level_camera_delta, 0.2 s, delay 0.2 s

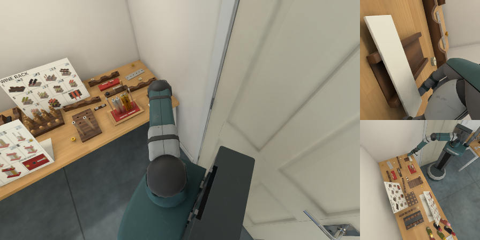R -120 920 858, 37 86 35, -66 -2 75, 25, tips 15 18 124, 15 74 125, 6 43 72. Base. Head -65 55. Camera 940, 0 82 58, 100 0 0

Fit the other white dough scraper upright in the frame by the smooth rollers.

R496459499495504504485t500505499i500495499m500500497 B500500500
